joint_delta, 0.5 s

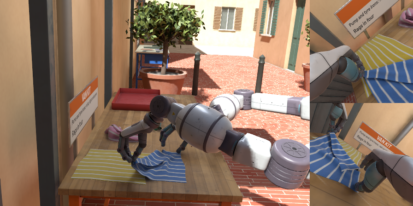R joints 119 50 -84 112 28 -67 74, 866 -155 888, 41 0 -91, 91 1 41, 60, tips 22 18 154, 30 98 154, 6 98 155. L joints 124 23 -72 61 63 -69 25, 1033 95 938, 1 1 -100, -98 21 -1, 0, tips 22 -54 150, 30 -71 154, 6 -66 152. Torso joints 270. Base. Camera 963 1219 1459, -1 -97 -26, -100 -1 4

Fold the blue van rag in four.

R491516503526493492507508t498492500i500500500m500500500 L500499500498500500499501t502483493i499516493m500504498 B500500500
